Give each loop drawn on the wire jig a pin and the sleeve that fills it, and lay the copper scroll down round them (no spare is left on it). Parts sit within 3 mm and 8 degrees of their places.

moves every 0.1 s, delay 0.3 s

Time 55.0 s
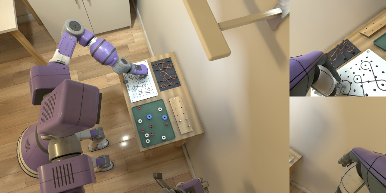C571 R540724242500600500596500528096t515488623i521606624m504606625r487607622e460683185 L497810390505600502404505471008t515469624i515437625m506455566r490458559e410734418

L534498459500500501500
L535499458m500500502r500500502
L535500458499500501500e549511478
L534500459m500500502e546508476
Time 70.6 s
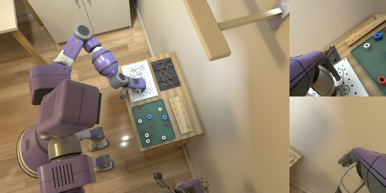C571 R540724242500600500596500528096t515488623i521606624m504606625r487607622e460683185 L497808366503600501404503471010t515471624i516436625m506457569r490459561e422740414

L545499467i500501500m500500502r500500502e549510472
L544500467m500500502e545508470
L544499468500500500500m500500502e542506468
L544500468e539505465
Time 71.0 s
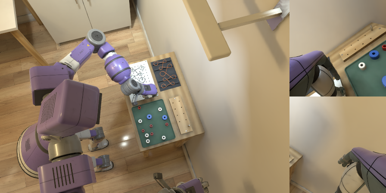C571 R540724242500600500596500528096t515488623i521606624m504606625r487607622e460683185 L515807353502600501404502471009t515471624i515436625m506457572r490460566e442744405

L543500469500500500500e536503463
L545499468e534502460
L543500469500500500500e531502459
L544500468e529500455
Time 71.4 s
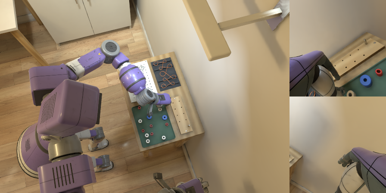C571 R540724242500600500596500528096t515488623i521606624m504606625r487607622e460683185 L532807341501600501404501471009t515471624i515436625m506457574r490460566e459745391

L544500467500500500500e527499451
L543500469e523498448
L539503472e518499448
L532507478e512500452
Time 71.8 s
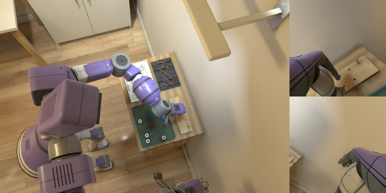C571 R540724242500600500596500528096t515488623i521606624m504606625r487607622e460683185 L553807326500600500404500471009t515471624i515436625m506457574r490460566e472745372

L518515488
L507518496
L502514501
L500505501
